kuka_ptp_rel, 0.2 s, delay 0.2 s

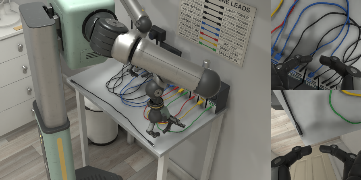R joints 69 44 -118 127 -75 -45 173, 302 -251 60, 11 -18 -98, 99 7 10, 14, tips 0 -17 129, 23 103 129, 0 15 131, -23 101 130. L joints 76 31 -111 117 -72 -30 137, 386 141 89, 11 5 -99, -78 62 -6, 14, tips 0 17 129, 23 -102 129, 0 -15 131, -23 -102 129. Torso joints 866. Base. Camera -299 -1196 1156, 35 71 -61, 90 -43 2

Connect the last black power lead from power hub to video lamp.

R: GRIP(14.3)
L: PTP_REL {A1 -1.39, A2 5.45, A3 -2.75, A4 4.81, A5 -0.97, A6 -4.86, A7 10.14}
L: GRIP(13.7)
